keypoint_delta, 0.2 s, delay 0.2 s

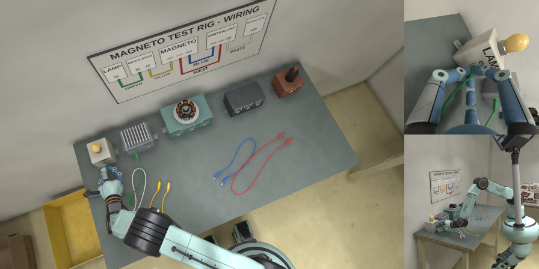R -387 1142 235, -36 36 86, 73 -47 50, 7, tips 0 -11 145, 10 6 145, -11 4 145. Base. Camera 2003, 1 95 32, 100 -1 0

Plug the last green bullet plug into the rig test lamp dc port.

R500500501497502498504498503t500497500i502501500m498501500
